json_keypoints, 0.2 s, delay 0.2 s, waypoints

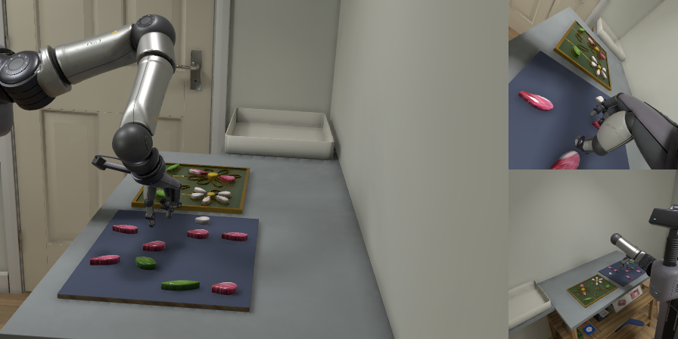R 64 -494 57, 0 0 -100, 100 -10 0, 26, tips 13 13 104, 13 65 105, 5 37 62, -8 34 55. Base. Camera -894 -1115 520, 87 38 -30, 42 -91 5
{"arm": {"points": [63.8, -494.4, 177.2, 41.5, -492.2, 57.1, 86.8, -496.7, 57.3], "thumb": [12.5, 12.8, 104.1], "index": [13.1, 65.3, 105.4], "middle": [5.0, 36.6, 62.5], "ring": [-8.1, 33.7, 55.2]}, "base": [0.0, 0.0, 0.000]}

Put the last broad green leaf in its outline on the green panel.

{"arm": {"points": [-38.6, -532.5, 168.1, -60.9, -529.6, 48.0, -15.5, -534.9, 48.2], "thumb": [12.6, 12.6, 104.1], "middle": [4.7, 36.6, 62.0], "ring": [-8.1, 33.7, 55.3]}, "base": [0.3, -0.4, 0.000]}
